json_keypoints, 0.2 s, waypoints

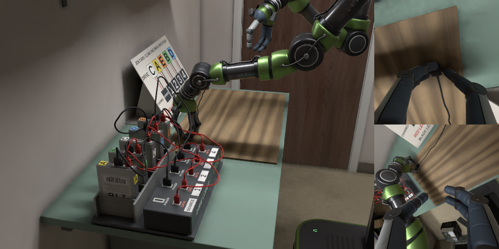R 469 29 315, 27 27 -92, -52 -77 -38, 31, tips 0 -25 145, 12 23 146, -12 24 146. L 683 211 28, -2 6 -100, 95 -30 -4, 19, tips 0 22 145, 12 -6 145, -12 -21 147. Base. Camera 324 1493 690, 24 -87 -43, -97 -26 -2
{"right": {"points": [437.2, -4.0, 425.6, 482.9, 48.3, 324.4, 456.1, 8.9, 305.0], "thumb": [0.0, -25.1, 145.0], "index": [11.5, 23.3, 146.2], "middle": [-11.5, 23.5, 146.1]}, "left": {"points": [685.2, 204.4, 147.9, 701.1, 205.5, 27.4, 664.0, 217.2, 28.9], "thumb": [0.0, 22.3, 145.3], "index": [11.5, -6.1, 145.4], "middle": [-11.5, -21.3, 146.5]}, "base": [0.0, 0.0, 0.000]}

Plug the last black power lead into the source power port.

{"right": {"points": [438.3, -3.7, 425.2, 484.0, 48.7, 324.0, 457.0, 8.9, 304.5], "thumb": [0.0, -25.4, 145.1], "index": [11.5, 23.6, 146.3], "middle": [-11.5, 23.3, 146.0]}, "left": {"points": [685.1, 204.5, 143.3, 701.7, 205.1, 22.7, 662.6, 217.4, 24.3], "thumb": [0.0, 22.7, 145.3], "index": [11.5, -11.1, 147.4], "middle": [-11.5, -21.2, 146.6]}, "base": [0.0, 0.2, 0.000]}
